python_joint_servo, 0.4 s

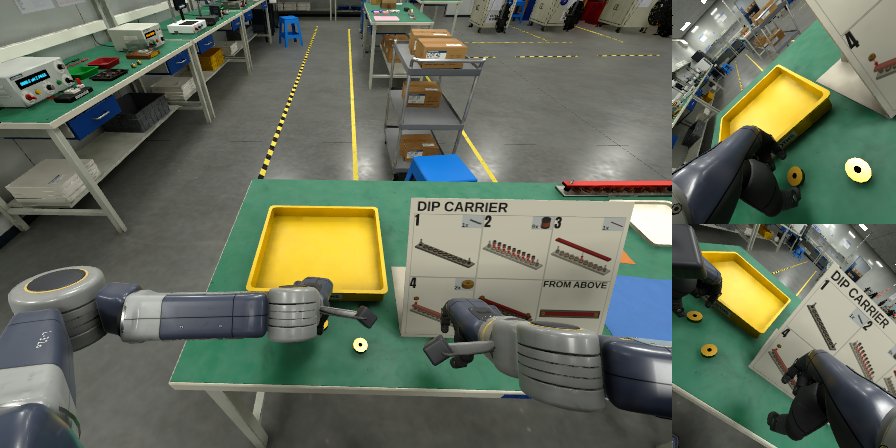R joints 70 96 -110 142 39 -66 87, 345 -200 112, 0 1 -100, 100 0 0, 28, tips 15 17 125, 15 76 125, 6 43 74, -10 40 66, -22 38 59. L joints 28 70 -102 111 29 -81 83, 434 29 46, 0 0 -100, -99 13 0, 28, tips 15 -17 124, 15 -77 125, 6 -44 75, -10 -40 66, -21 -39 60. Torso joints 524. Base. Head 0 43. Camera 116 -1 611, 73 0 -68, 0 -100 0
right.servo_j([1.225, 1.677, -1.921, 2.483, 0.674, -1.152, 1.523])
right.gripper.move(0.028)
right.move_thumb(0.015, 0.017, 0.125)
right.move_index(0.015, 0.076, 0.125)
right.move_middle(0.006, 0.043, 0.074)
right.move_ring(-0.010, 0.040, 0.066)
right.move_little(-0.022, 0.038, 0.059)
left.servo_j([0.486, 1.214, -1.788, 1.944, 0.514, -1.410, 1.456])
left.gripper.move(0.028)
left.move_thumb(0.015, -0.017, 0.124)
left.move_index(0.015, -0.077, 0.125)
left.move_middle(0.006, -0.044, 0.075)
left.move_ring(-0.010, -0.040, 0.066)
left.move_little(-0.021, -0.039, 0.060)
torso.move(0.524)
base.move(0.000, 0.000, 0.000)
head.move(0.000, 0.749)

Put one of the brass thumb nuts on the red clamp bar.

right.move_middle(0.006, 0.044, 0.074)
right.move_ring(-0.010, 0.040, 0.067)
right.move_little(-0.021, 0.038, 0.059)
left.servo_j([0.493, 1.208, -1.797, 1.943, 0.504, -1.403, 1.456])
left.move_thumb(0.014, -0.017, 0.125)
left.move_index(0.015, -0.077, 0.126)
head.move(0.002, 0.750)
